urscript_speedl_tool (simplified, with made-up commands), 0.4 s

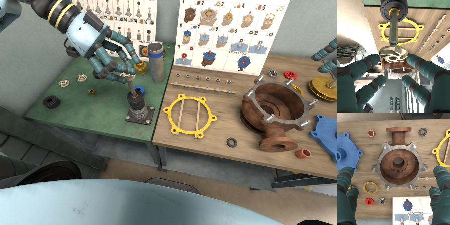R 365 170 211, 0 100 0, -98 0 21, 112, tips 19 -66 131, 19 66 131, -19 66 131, -19 -66 131. L -103 236 281, 66 74 -11, 16 0 99, 38, tips 18 26 131, 19 -28 131, -19 -20 130, -19 20 130. Base. Camera 1290, 0 85 53, 100 0 0

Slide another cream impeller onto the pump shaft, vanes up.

right: speedl(in_tool([0.000, 0.000, 0.000, 0.00, 0.00, 0.00]), a=5)
right: rq_move(0)
right: set_thumb([0.000, 0.000, 0.000])
right: set_index([0.000, 0.000, 0.000])
right: set_middle([0.000, 0.000, 0.000])
right: set_ring([0.000, 0.000, 0.000])
left: speedl(in_tool([0.043, 0.000, 0.050, 0.00, 0.00, 0.00]), a=5)
left: rq_move(203)
left: set_thumb([0.000, 0.000, 0.000])
left: set_index([0.000, 0.000, 0.000])
left: set_middle([0.000, 0.000, 0.000])
left: set_ring([0.000, 0.000, 0.000])
set_base([0.000, 0.000, 0.000])
